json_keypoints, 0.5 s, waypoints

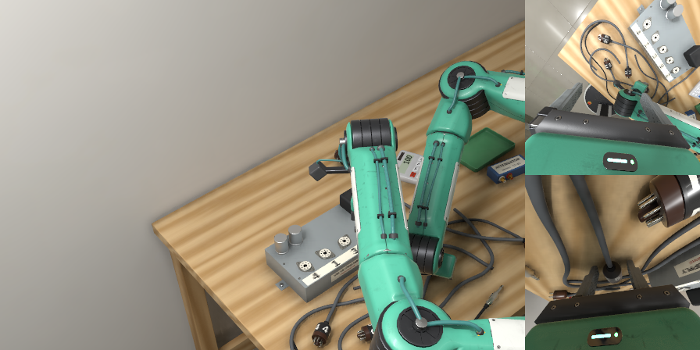R 478 -164 16, -7 -58 -81, 99 -12 0, 54. L 578 17 294, 0 0 -100, 0 -100 0, 110. Camera 392 940 1262, 29 -70 -66, -95 -30 -10
{"right": {"points": [486.4, -94.5, 113.2, 441.1, -159.8, 16.0, 514.2, -168.7, 15.8]}, "left": {"points": [577.9, 16.8, 413.8, 577.7, -48.0, 293.7, 577.6, 82.0, 293.9]}}

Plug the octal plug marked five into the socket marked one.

{"right": {"points": [485.2, -99.9, 115.8, 467.1, -168.5, 18.5, 486.9, -171.0, 18.6]}, "left": {"points": [577.9, 16.6, 413.8, 577.7, -48.1, 293.7, 577.7, 81.9, 293.9]}}
